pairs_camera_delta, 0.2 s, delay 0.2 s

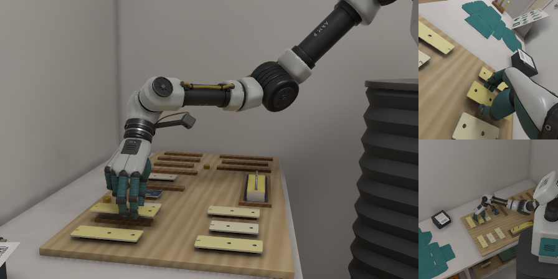R -149 137 778, -3 98 18, -17 17 -97, 37, tips 15 21 124, 24 72 125, 6 72 125, -10 40 60, -21 40 55. Base. Camera 341, 2 -98 -20

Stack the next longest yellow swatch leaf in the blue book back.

position x=+38 y=-48 z=+15 rotation rx=-0.2 ry=+16.6 rz=+3.3 grip=-15 thumb thumb_x=+2 thumb_y=+23 thumb_z=-6 index index_x=-1 index_y=-12 index_z=-3 middle middle_x=+0 middle_y=-12 middle_z=-4 ring ring_x=+0 ring_y=+1 ring_z=-3 little little_x=+0 little_y=+1 little_z=-3 | base forward=+0 left=+0 turn_left=+0.0
